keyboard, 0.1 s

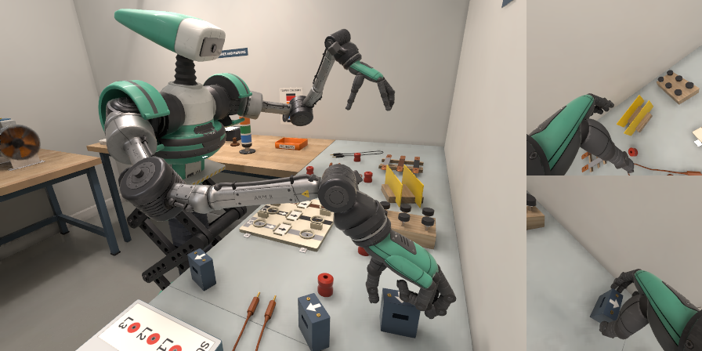R 197 358 345, -1 100 0, 95 1 -31, 64, tips 15 7 124, 24 86 125, 6 86 125, -10 40 66, -21 39 59. L 316 129 883, 0 100 0, -87 0 49, 96, tips 15 12 123, 21 -106 124, 4 -106 125, -13 -107 122, -28 -104 102. Base. Camera 1216, -2 36 93, 100 6 0

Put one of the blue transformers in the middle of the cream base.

-
